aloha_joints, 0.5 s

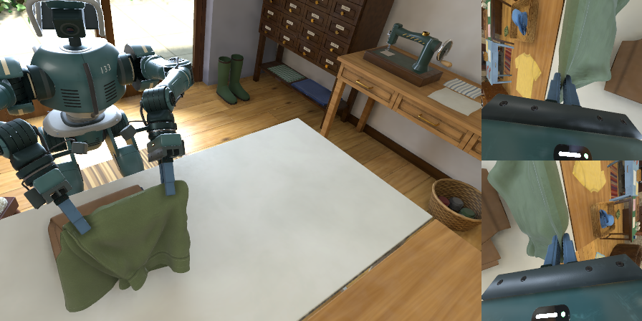R joints 103 24 -78 47 -93 64 -75, 736 -182 1070, 67 29 -69, 71 3 70, 8. L joints 109 3 -92 41 -94 61 -51, 724 9 1072, 69 -22 -69, -71 -4 -70, 8. Torso joints 264. Base. Camera 1235 -220 1639, -59 49 -64, 56 82 12
[1.908, 0.045, -1.614, 0.711, -1.646, 1.056, -0.885, 0.07, 1.798, 0.421, -1.366, 0.827, -1.627, 1.117, -1.305, 0.07, 0.264, 0.000, 0.000, 0.000]

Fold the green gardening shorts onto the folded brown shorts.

[1.909, 0.045, -1.616, 0.713, -1.650, 1.057, -0.879, 0.06, 1.798, 0.423, -1.367, 0.832, -1.631, 1.116, -1.301, 0.05, 0.264, 0.000, 0.000, 0.000]
